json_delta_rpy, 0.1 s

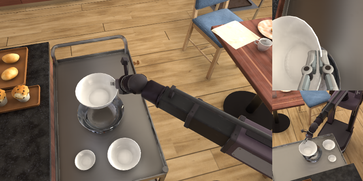R 871 -77 1027, 73 -19 -66, -53 -77 -36, 3. Camera 491 375 1757, 30 -51 -80, -86 -51 0

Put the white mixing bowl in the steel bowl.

{"arm": {"position": {"x": -5.2, "y": 7.5, "z": 0.1}, "rotation": {"roll": 0.3, "pitch": 0.2, "yaw": 1.3}, "grip": 0.00}}
